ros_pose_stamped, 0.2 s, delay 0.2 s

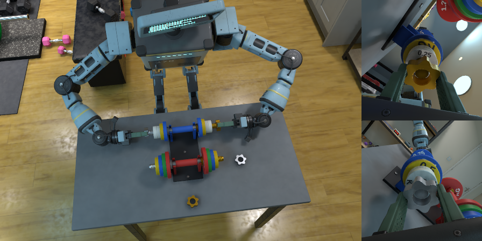R 462 -179 885, 0 100 0, 49 0 87, 45. L 460 176 885, 0 -100 -1, 44 -1 90, 45. Base. Camera 1122 -49 2151, -49 3 -87, 11 99 -2
right_pose: {position: {x: 0.4621, y: -0.1789, z: 0.8846}, orientation: {x: -0.178, y: -0.685, z: -0.683, w: 0.181}}
right_gripper: {position: 0.0450}
left_pose: {position: {x: 0.4595, y: 0.1756, z: 0.8853}, orientation: {x: 0.693, y: 0.164, z: -0.158, w: 0.684}}
left_gripper: {position: 0.0451}
base: {forward: 0.0000, left: 0.0000, turn_left: 0.000}

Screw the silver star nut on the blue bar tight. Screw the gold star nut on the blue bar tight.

right_pose: {position: {x: 0.4621, y: -0.1779, z: 0.8846}, orientation: {x: -0.396, y: -0.587, z: -0.583, w: 0.398}}
right_gripper: {position: 0.0354}
left_pose: {position: {x: 0.4596, y: 0.1744, z: 0.8851}, orientation: {x: 0.708, y: -0.075, z: 0.077, w: 0.698}}
left_gripper: {position: 0.0354}
base: {forward: 0.0000, left: 0.0002, turn_left: 0.000}
